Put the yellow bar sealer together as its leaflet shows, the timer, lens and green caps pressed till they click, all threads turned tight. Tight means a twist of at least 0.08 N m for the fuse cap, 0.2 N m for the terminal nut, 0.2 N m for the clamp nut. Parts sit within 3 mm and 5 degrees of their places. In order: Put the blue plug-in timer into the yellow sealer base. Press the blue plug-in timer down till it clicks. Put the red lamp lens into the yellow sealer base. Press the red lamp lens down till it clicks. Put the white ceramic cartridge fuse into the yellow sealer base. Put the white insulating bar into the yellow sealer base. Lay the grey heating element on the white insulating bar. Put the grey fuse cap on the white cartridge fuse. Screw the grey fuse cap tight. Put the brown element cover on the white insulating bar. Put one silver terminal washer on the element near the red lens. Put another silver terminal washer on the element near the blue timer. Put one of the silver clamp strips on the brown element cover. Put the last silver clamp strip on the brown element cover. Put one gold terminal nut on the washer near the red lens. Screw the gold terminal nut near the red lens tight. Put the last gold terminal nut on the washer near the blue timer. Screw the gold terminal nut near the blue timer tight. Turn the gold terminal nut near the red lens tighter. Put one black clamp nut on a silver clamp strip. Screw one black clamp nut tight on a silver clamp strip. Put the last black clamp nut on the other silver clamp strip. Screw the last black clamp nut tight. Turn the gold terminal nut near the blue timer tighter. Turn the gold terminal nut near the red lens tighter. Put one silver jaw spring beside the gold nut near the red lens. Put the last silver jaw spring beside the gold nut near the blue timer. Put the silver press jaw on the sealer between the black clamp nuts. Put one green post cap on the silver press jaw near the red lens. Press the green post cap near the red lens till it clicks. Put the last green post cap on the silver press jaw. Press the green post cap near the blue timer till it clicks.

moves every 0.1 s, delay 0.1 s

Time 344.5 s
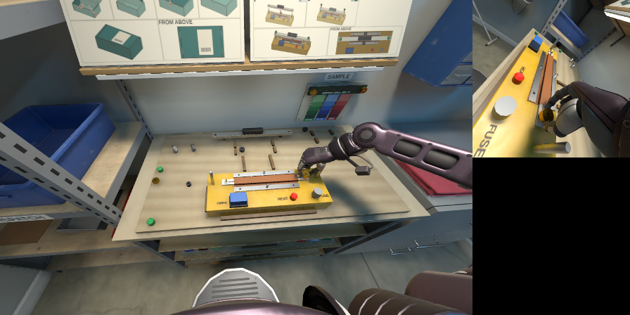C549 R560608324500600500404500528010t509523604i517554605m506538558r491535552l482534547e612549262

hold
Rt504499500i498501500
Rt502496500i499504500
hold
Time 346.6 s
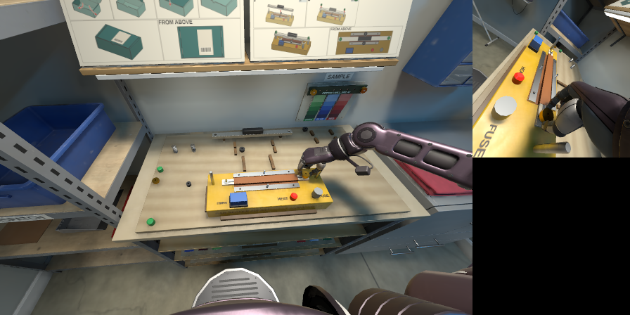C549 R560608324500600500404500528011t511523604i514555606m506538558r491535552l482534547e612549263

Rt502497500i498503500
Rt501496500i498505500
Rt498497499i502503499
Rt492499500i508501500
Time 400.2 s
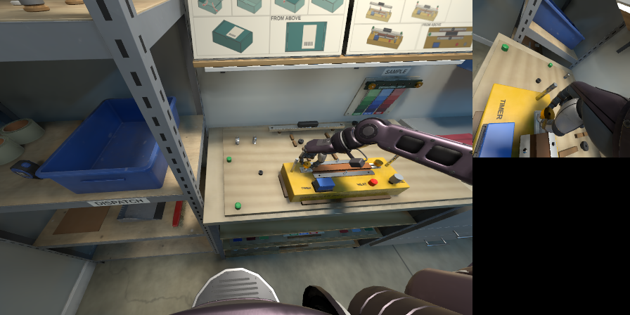C549 R563606332501600500415500552010t513525604i513557605m505537553r491535547l482535543e611548263

R499503499
R499503500
R499503500
R499503499
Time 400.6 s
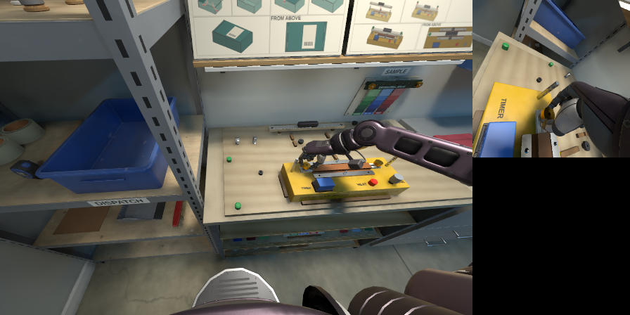C549 R563607332501600500415500552010t513525604i513557605m505537553r491535547l482535543e611548263

R499503499
R499503499
hold
R499501499
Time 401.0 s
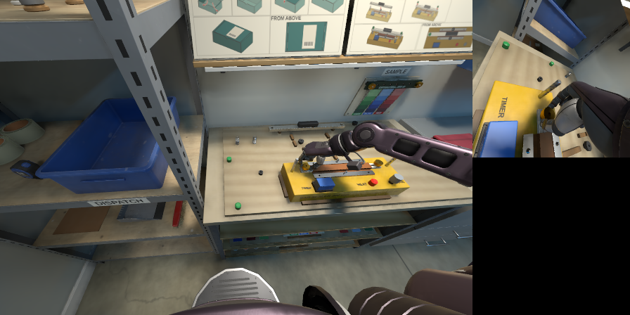C549 R563608332501600500414500552010t513525604i513557605m505537553r491535547l482535543e611548263

R499499500
hold
hold
R499500499
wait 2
Rt501506498i501494498m500500501r500500501l500500501
Rt500496500i500504500m500500502
Rt499495500i501505500r500499502l500499502
Rt494497500i505503500m500500502r500499502
Rt489501500i511499500m500500502
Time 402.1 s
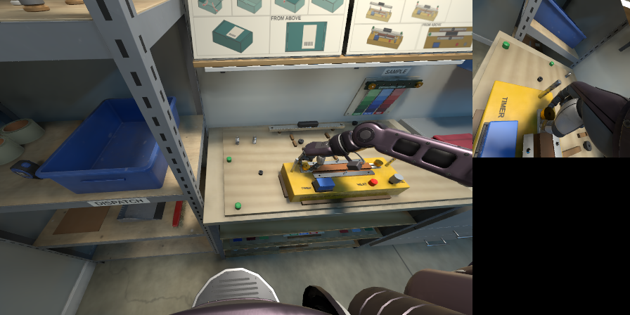C549 R563608332501600500414500552015t512522604i514560605m505537555r492534549l482535544e611548263

Rt486506500i513494500r500500502l501500501
Rt490508500i510493500m500500502
Rt498509500i503492500l501500501
Rt506511499i496489498r500500501l500500501
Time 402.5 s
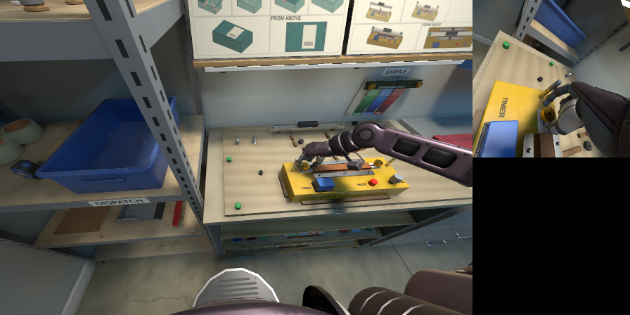C549 R563608332501600500414500552007t498527605i528555605m505537557r492534551l482535545e611548263

Rt510512499i493488497
Rt510507499i494492497m500500501
Rt510506499
Ri494493497
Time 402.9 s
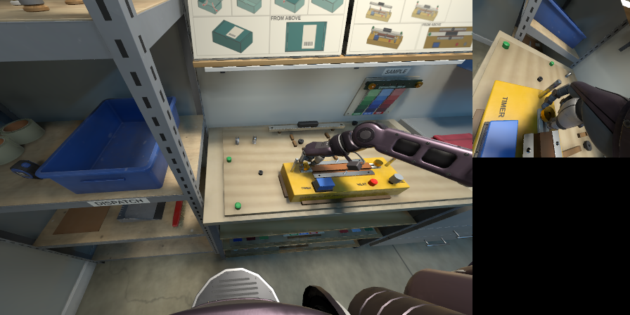C549 R563608332501600500414500552002t501530605i525551605m505537558r492534551l482535546e611548263

Rt511507498r500500501l500500501
Rt511508497i494492497
Rt512509497i494491497
Ri494491497
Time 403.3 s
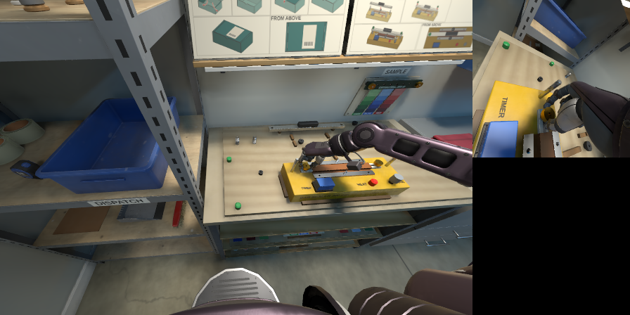C549 R563608332501600500414500552007t505527605i521554605m505537558r492534552l482535547e611548263

Rt510512496i495490496
Rt509513496
Rt504500500i497501500
Rt502496500i498504500
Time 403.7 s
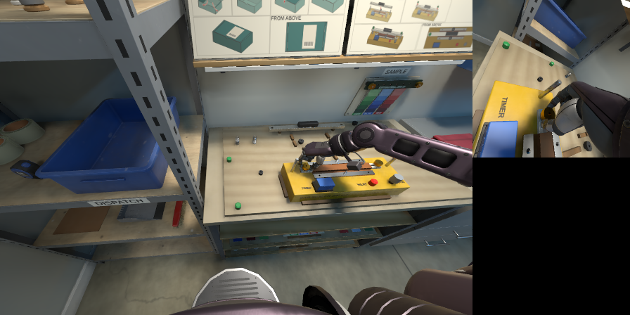C549 R563608332501600500414500552009t513525605i514557605m505537558r492534552l482535547e611548263

Rt501495500i499504500
Rt497497500i503503500
Rt490500500i509500500
Rt486505500i514496500
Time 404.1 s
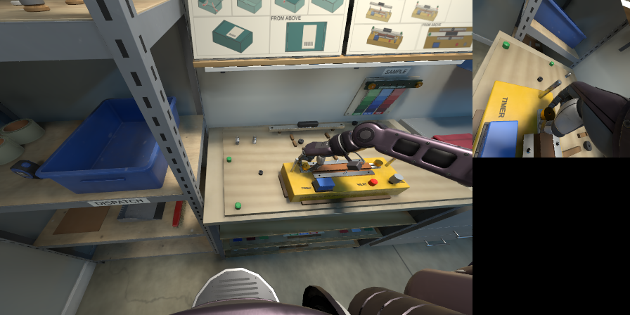C549 R563608332501600500414500552016t513521605i514561605m505537558r492534552l482535547e611548263

Rt486507500i513493500
Rt494508499i507492499
Rt503510499i499490499
Rt509512498i493488497
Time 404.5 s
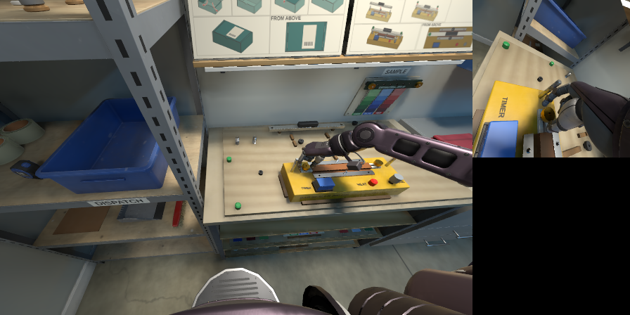C549 R563608332501600500414500552005t499528605i528554605m505537558r492534552l482535547e611548263

Rt511508500
Rt510507499
Rt510507499i495492497
Rt510508498i494492497
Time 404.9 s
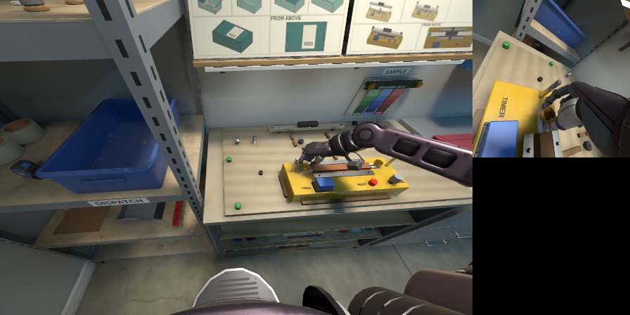C549 R563608332501600500414500552003t502529605i525551605m505537558r492534552l482535547e611548263

Rt511508498i493492497
Rt511509497i493492497
Rt512510496i494491496
Rt511511496i495490496
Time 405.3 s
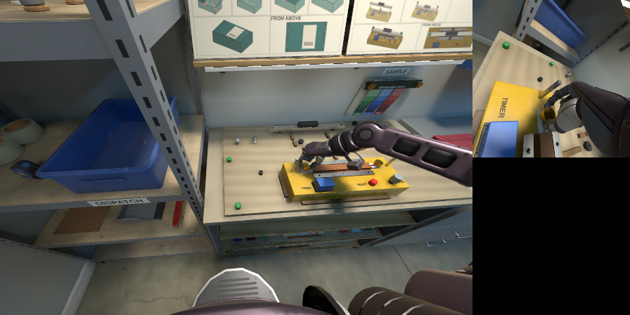C549 R563608332501600500414500552008t506526605i519555606m505537558r492534552l482535547e611548263

Rt510512496
Rt505500500i497500500
Rt503498500i498502500
Rt501495500i498504500
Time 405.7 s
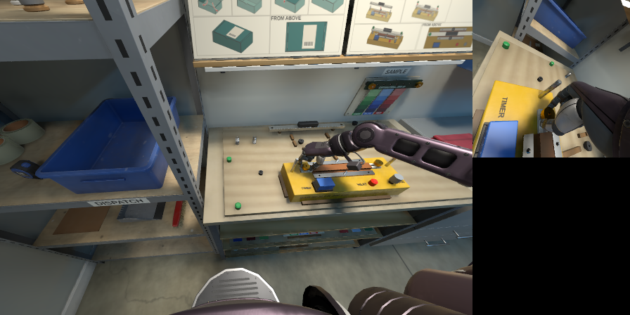C549 R563608332501600500414500552011t514524605i513558606m505537558r492534552l482535547e611548263

Rt499496500i501503500
Rt493498500i507501500
Rt487503500i513497500
Rt485507500i514494500
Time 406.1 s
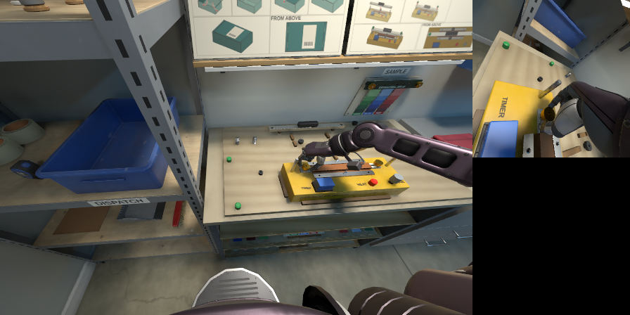C549 R563608332501600500414500552016t511521605i516560606m505537558r492534552l482535547e611548263

Rt490508499i509493499
Rt499510499i501491499
Rt507512499i495489498
Rt510512499i493488497
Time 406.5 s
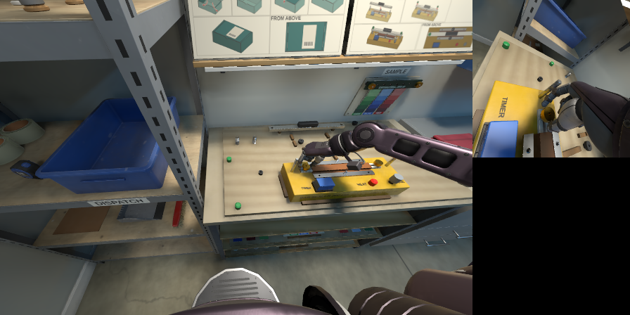C549 R563608332501600500414500552003t499529604i527552605m505537558r492534552l482535547e611548263

Rt510507500i494492498
Rt510507499
Rt511507498i495492497
R499500500i494492497
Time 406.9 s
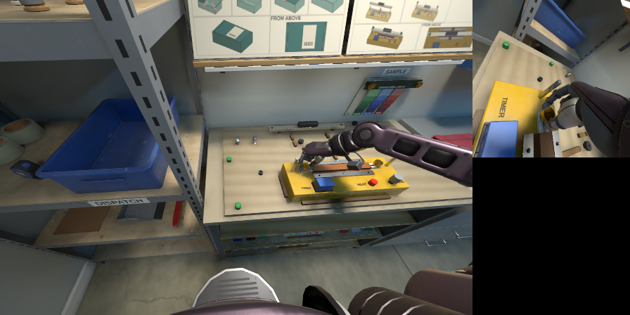C549 R563608332501600500414500552003t502529605i524552606m505537558r492534552l482535547e611548263

Rt512509497i494492496
Ri494491496
Rt511511496i494490496
Rt510512496
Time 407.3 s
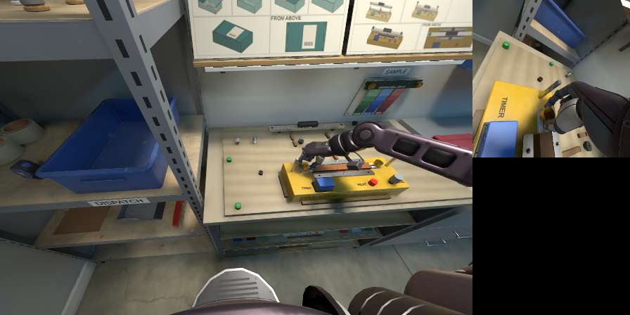C549 R563608332501600500414500552008t507526605i518556605m505537558r492534552l482535547e611548263

Rt509512496i497488497
Rt504499500i498501500
Rt502496500i499504500
Ri500504500
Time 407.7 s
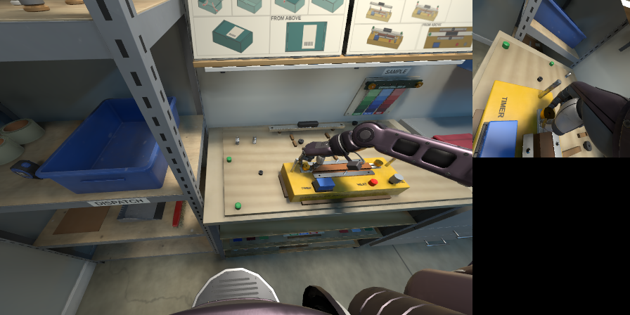C549 R563608332501600500414500552011t514524605i513558606m505537558r492534552l482535547e611548264

Rt495497500i504503500
Rt489501500i510499500
Rt485505500i514495500
Rt487507500i512493500
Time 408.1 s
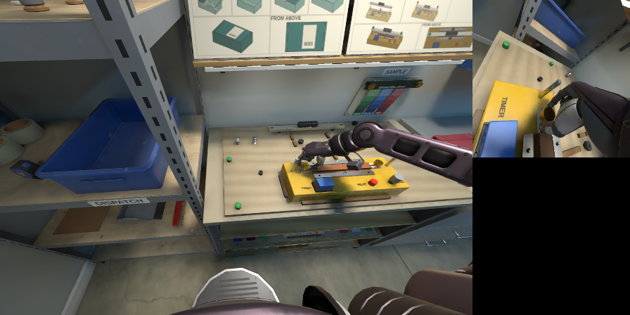C549 R563608332501600500414500552015t507522605i519560606m505537558r492534552l482535547e611548264

Rt495509499i505492499
Rt504511499i497490498
Rt510513498i493488497
Rt511508500i494491498
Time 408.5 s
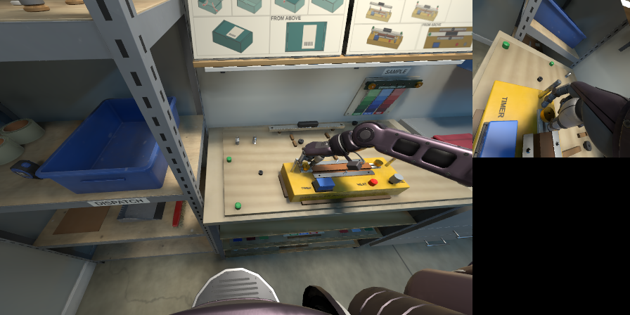C549 R563608332501600500414500552002t500530605i526552605m505537558r492534552l482535547e611548263

Rt510507499
Rt510507499i495492497
Rt511507498i494492497
Rt512508497i494492496
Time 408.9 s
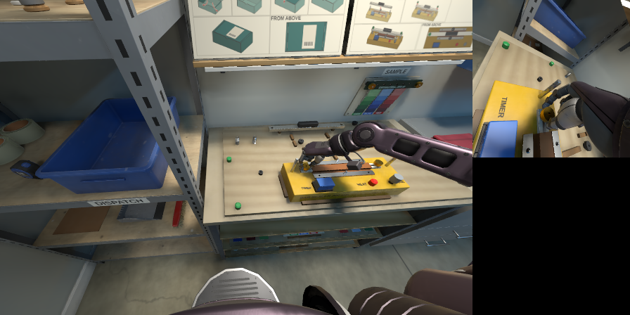C549 R563608332501600500414500552004t502529605i524552606m505537558r492534552l482535547e611548263

Rt512509497i494491497
Rt511510496i494490496
Rt510511496
Rt509512496i496489497
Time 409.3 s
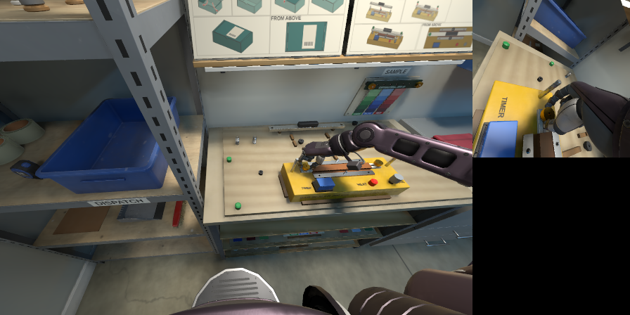C549 R563608332501600500414500552009t509525605i517556606m505537558r492534552l482535547e611548263

Rt504500500i496500500
Rt503497500i498503500
Rt501496500i499504500
Rt498497500i503503500
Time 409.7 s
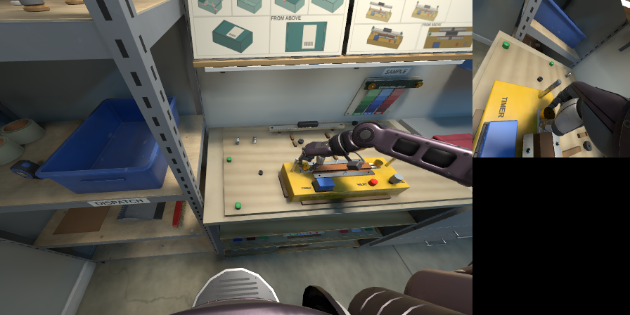C549 R563608332501600500414500552012t514523605i512559606m505537558r492534552l482535547e611548264

Rt491499500i508501500
Rt486503500i513497500
Rt485507500i513493500
Rt492508499i508492499
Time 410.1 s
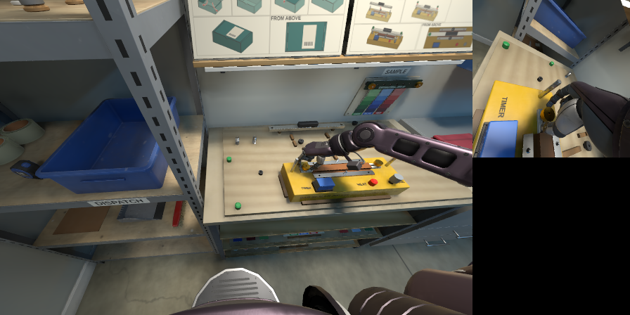C549 R563608332501600500414500552014t504522605i522559606m505537558r492534552l482535547e611548263

Rt501510499i500491498
Rt508512499i494489497
Rt510512499i493489497
Rt510507500i494492498
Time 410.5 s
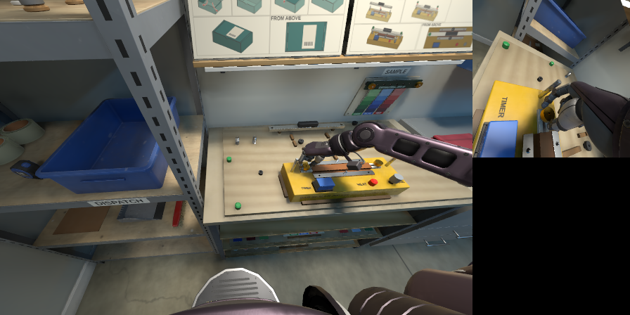C549 R563608332501600500415500552002t500530604i525551605m505537558r492534552l482535547e611548263

Rt510507499
Rt511507498i495492497
Rt511508498i494492497
Rt512509497
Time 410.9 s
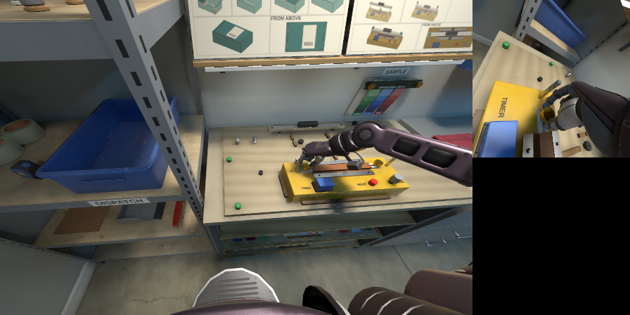C549 R563608332501600500414500552004t503528605i523553606m505537558r492534552l482535547e611548264

Rt512510497i494491497
Rt512511496i495490496
Ri495489496
hold
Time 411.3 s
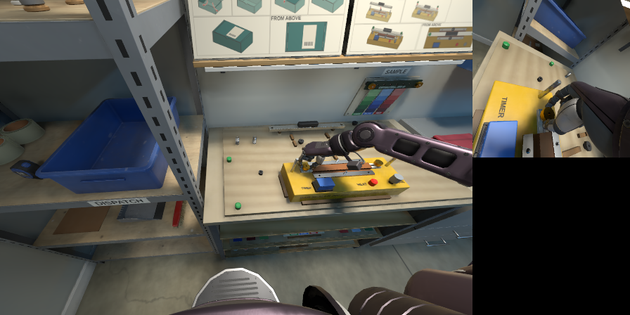C549 R563608332501600500414500552009t510525605i516556606m505537558r492534552l482535547e611548264

Rt503498500i497502500
Rt502496500i499504500
Rt500496500i501504500
Rt494498500i506502500
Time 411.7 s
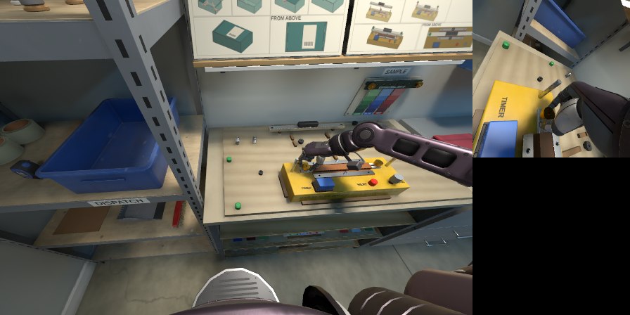C549 R563608332501600500414500552013t514523605i512559605m505537558r492534552l482535547e611548263

Rt488501500i512498500
Rt485506500i514494500
Rt489508500i510493500
Rt497509499i503492499
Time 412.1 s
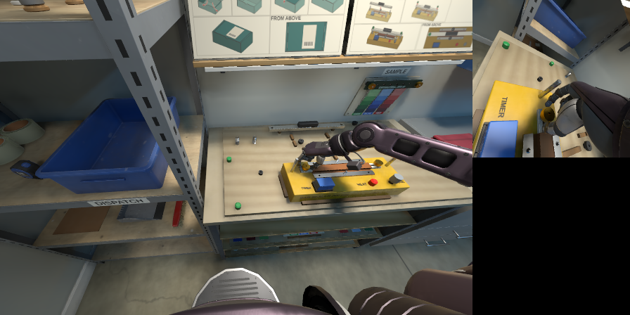C549 R563608332501600500414500552011t501524605i525557606m505537558r492534552l482535547e611548264

Rt506511499i496490498
Rt510512498i493488497
Rt510508500i494491498
Rt510507499
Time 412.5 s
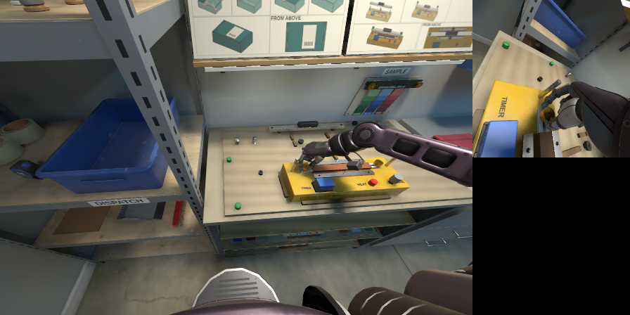C549 R563608332501600500415500552002t501530605i525552605m505537558r492534552l482535547e611548263

Ri494492497
Rt511508498
Rt511508497i493492496
Rt512509496i494491496
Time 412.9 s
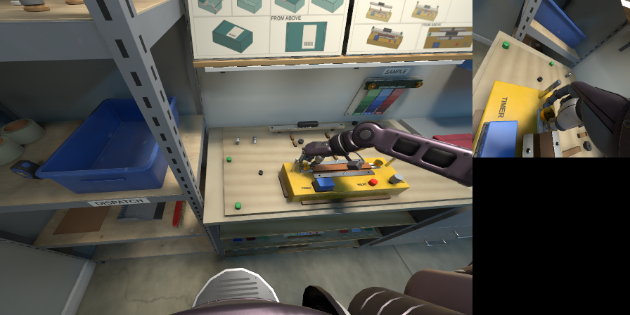C549 R563608332501600500414500552005t503528605i522553606m505537558r492534552l482535547e611548264

Rt512510496i494490496
Ri495489497
Rt508513496
Rt503500500i497501500
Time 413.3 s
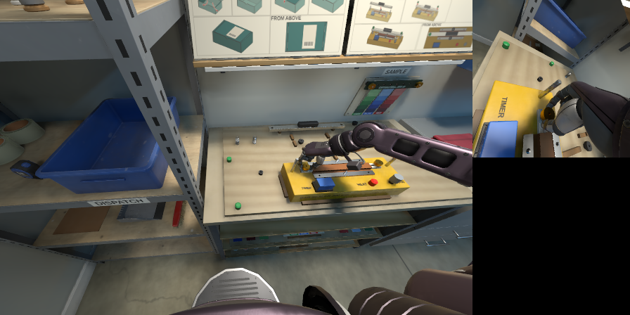C549 R563608332501600500414500552010t512525605i514556606m505537558r492534552l482535547e611548263

Rt502497500i499503500
Rt501495500i500504500
Rt497497500i504503500
Rt490500500i509500500
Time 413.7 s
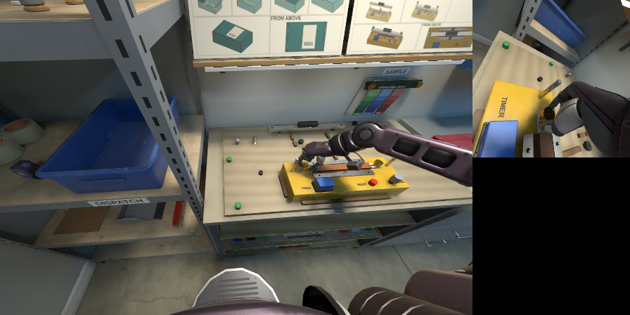C549 R563608332501600500414500552015t514522605i512560606m505537558r492534552l482535547e611548264

Rt485505500i513496500
Rt486507499i513493499
Rt494508499i507492499
Rt503510499i499490498
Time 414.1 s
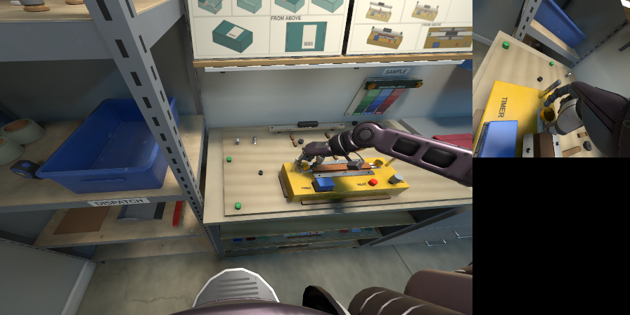C549 R563608332501600500414500552009t499526605i527556605m505537558r492534552l482535547e611548263

Rt509512499i494488497
Rt511508500i494491498
Ri494492498
Rt510507499
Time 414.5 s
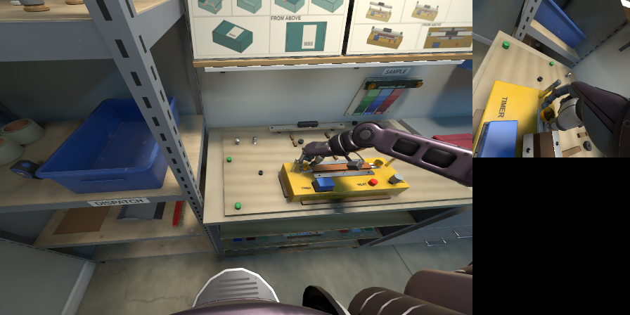C549 R563608332501600500415500552002t502530605i526551605m505537558r492534552l482535547e611548264

Rt510508498i494492497
Rt511508497i494492496
Rt511509497i493492497
Rt511510496i493491496
